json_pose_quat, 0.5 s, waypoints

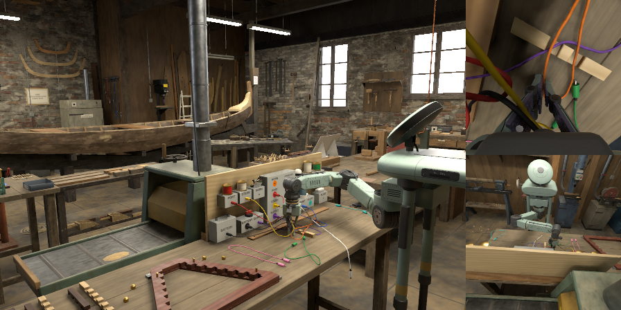R 634 165 27, 0 0 -100, -90 -44 0, 3. Base. Camera -392 1554 698, 71 -68 -16, -70 -72 -2
{"arm": {"position": [0.634, 0.165, 0.027], "rotation": [0.000, 0.848, -0.530, -0.001], "gripper": 0.003}, "base": [0.000, 0.000, 0.000]}

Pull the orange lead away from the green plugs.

{"arm": {"position": [0.621, 0.154, 0.148], "rotation": [0.004, 0.862, -0.506, 0.026], "gripper": 0.000}, "base": [0.000, 0.000, 0.002]}
